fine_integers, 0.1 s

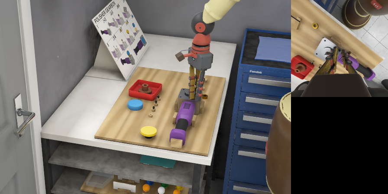R 479 -52 96, 0 0 -100, -57 82 0, 15. Base. Camera 385 1549 943, 15 -87 -48, -98 -19 2
47891,-5156,9593,-9396,29962,15,1485,0,0,0

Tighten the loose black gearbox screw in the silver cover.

47787,-5027,9545,-12482,28827,16,1488,7,6,1
